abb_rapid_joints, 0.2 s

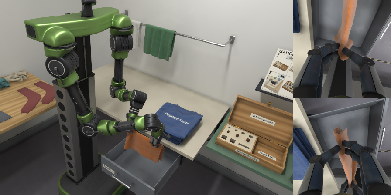R joints -22 14 100 38 -89 127, 512 41 920, 0 8 -100, -11 -99 -8, 3, tips 0 -12 145, 12 8 146, -12 10 146. L joints -28 -12 131 29 -96 132, 332 41 919, -1 8 -100, 10 -99 -8, 4, tips 0 8 143, 12 -13 145, -12 -12 146. Torso joints 647. Base. Camera 929 -847 1854, -43 73 -53, 83 55 8
T_ROB_R: MoveAbsJ [-22.3,13.8,99.8,38.3,-88.6,126.6], vmax, fine, tool0;
T_ROB_R: g_MoveTo 3.4;
T_ROB_R: Set_thumb [0.0,-11.6,144.6];
T_ROB_R: Set_index [11.5,7.9,145.9];
T_ROB_R: Set_middle [-11.5,10.1,146.1];
T_ROB_L: MoveAbsJ [-27.6,-12.2,131.2,29.2,-96.4,132.4], vmax, fine, tool0;
T_ROB_L: g_MoveTo 4.0;
T_ROB_L: Set_thumb [0.0,8.5,143.2];
T_ROB_L: Set_index [11.5,-13.0,145.5];
T_ROB_L: Set_middle [-11.5,-12.3,145.9];
Set_torso [647.5];
Set_base [0.0,0.0,0.0];

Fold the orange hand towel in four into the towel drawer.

T_ROB_R: MoveAbsJ [-24.3,11.8,98.9,39.6,-83.8,126.9], vmax, fine, tool0;
T_ROB_R: g_MoveTo 0.0;
T_ROB_R: Set_thumb [0.0,4.4,136.8];
T_ROB_R: Set_index [11.5,-3.8,140.7];
T_ROB_R: Set_middle [-11.5,-3.0,140.4];
T_ROB_L: MoveAbsJ [-26.7,-16.0,131.7,27.5,-95.8,129.5], vmax, fine, tool0;
T_ROB_L: g_MoveTo 0.0;
T_ROB_L: Set_thumb [0.0,-2.8,138.0];
T_ROB_L: Set_index [11.5,-1.5,140.8];
T_ROB_L: Set_middle [-11.5,-0.7,140.9];
